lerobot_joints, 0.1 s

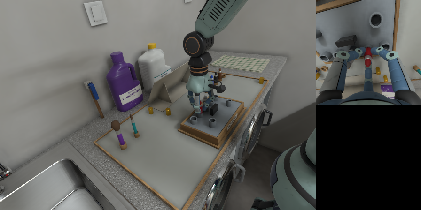R joints 1 9 126 0 39 -49, 362 -3 87, -1 0 -100, 66 75 0, 15, tips 0 -15 147, 12 8 147, -14 8 146. Torso joints 296. Base. Camera 96 469 475, 61 -58 -55, -75 -65 -15
{"j1.pos": 0.5, "j2.pos": 9.0, "j3.pos": 125.7, "j4.pos": 0.3, "j5.pos": 39.3, "j6.pos": -49.2, "grip.pos": 10, "thumb_x.pos": 0.0, "thumb_y.pos": -15.4, "thumb_z.pos": 146.9, "index_x.pos": 12.2, "index_y.pos": 7.8, "index_z.pos": 146.7, "middle_x.pos": -13.8, "middle_y.pos": 8.4, "middle_z.pos": 146.2, "t1.pos": 295.7, "forward.pos": 0.0, "left.pos": 0.0, "turn_left.pos": 0.0}

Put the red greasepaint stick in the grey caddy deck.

{"j1.pos": 0.5, "j2.pos": 9.1, "j3.pos": 125.7, "j4.pos": 0.3, "j5.pos": 39.1, "j6.pos": -49.2, "grip.pos": 0, "thumb_x.pos": 0.0, "thumb_y.pos": -13.4, "thumb_z.pos": 146.0, "index_x.pos": 9.2, "index_y.pos": 5.8, "index_z.pos": 144.7, "middle_x.pos": -10.8, "middle_y.pos": 7.4, "middle_z.pos": 145.2, "t1.pos": 295.7, "forward.pos": 0.0, "left.pos": 0.0, "turn_left.pos": 0.0}
